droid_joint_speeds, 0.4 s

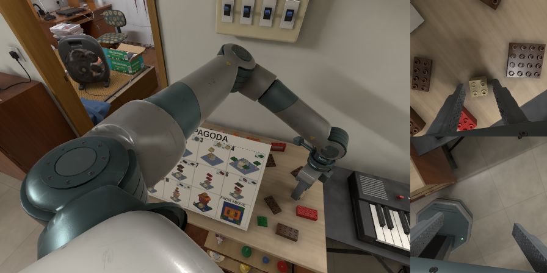R joints 102 62 -85 133 -76 97 -108, 432 -294 1104, 0 0 -100, 0 -100 0, 128. L joints 88 29 -115 97 -96 64 -17, 600 145 826, 0 0 -100, 100 6 0, 50. Torso joints 749. Base. Head 52 45. Camera 105 64 1477, 43 56 -71, 79 -61 0

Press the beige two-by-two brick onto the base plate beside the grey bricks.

[0.00, 0.00, 0.00, 0.00, 0.00, 0.00, 0.00, 0.00, -0.01, -0.01, 0.00, -0.02, 0.00, 0.00, 0.00, 0.92, 0.000, 0.000, 0.000, 0.000, 0.00, 0.00]
